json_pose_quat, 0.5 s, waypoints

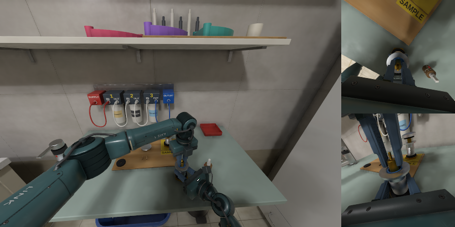R 476 -99 41, 84 51 -18, 52 -85 -1, 40. L 473 -101 99, 2 2 -100, 32 -95 -2, 18. Base. Camera 120 -10 521, 89 -10 -45, -11 -99 0
{"right": {"position": [0.476, -0.099, 0.041], "rotation": [0.175, -0.739, -0.205, -0.617], "gripper": 0.040}, "left": {"position": [0.473, -0.101, 0.099], "rotation": [0.010, -0.987, -0.162, -0.014], "gripper": 0.018}, "base": [0.000, 0.000, 0.000]}

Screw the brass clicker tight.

{"right": {"position": [0.476, -0.100, 0.040], "rotation": [0.175, -0.742, -0.203, -0.615], "gripper": 0.030}, "left": {"position": [0.473, -0.100, 0.098], "rotation": [0.016, -0.908, 0.418, -0.005], "gripper": 0.012}}
